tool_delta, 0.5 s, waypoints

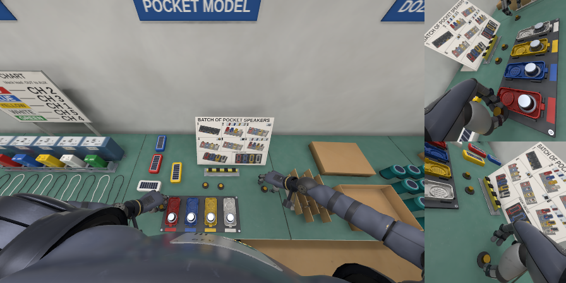R 283 742 240, 0 100 0, -71 0 71, 43, tips 15 18 125, 24 76 125, 6 76 125, -10 40 66, -22 39 59. L -241 724 139, 0 100 0, -71 0 -70, 10, tips 14 -31 124, 25 -56 126, 6 -58 125, -10 -41 58, -21 -40 53. Base. Camera 801, 0 81 58, 100 0 0

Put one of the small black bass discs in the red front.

R491497518501499502500t500499500i500500500m500499500r500500500l500500500 L514455522500500500490t503485496i497509497m500507497r500499498l500499498 B500500500
